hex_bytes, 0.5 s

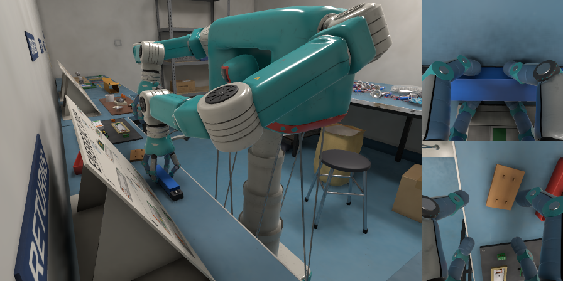R -218 238 831, -13 99 -10, -96 -10 26, 69, tips 0 -41 123, 41 0 123, 0 41 123, -41 0 123. L -148 356 639, -1 100 0, 97 1 -23, 37, tips 0 25 122, 26 0 122, 0 -26 122, -26 0 122. Base. Camera 373, 0 36 93, 100 1 0

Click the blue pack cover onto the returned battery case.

80080180080080080073D8008008008008008008008008008008008008067F77A1800800800D3B80086E8358ED84092B7F3713946713840937800800800
